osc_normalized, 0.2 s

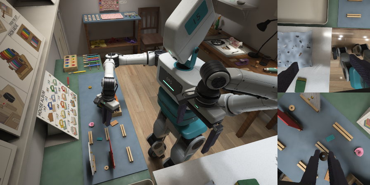R 499 -60 142, 18 7 -98, 40 -91 0, 21. L 287 334 403, 0 0 -100, 0 -100 0, 128. Base. Camera 634 570 912, -36 -67 -65, -89 45 3

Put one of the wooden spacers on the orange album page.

[-0.144, -0.181, 0.011, 0.007, 0.007, 0.231, 1.00, 0.000, 0.000, 0.000, 0.000, 0.000, 0.000, -1.00, 0.000, 0.000, 0.000]
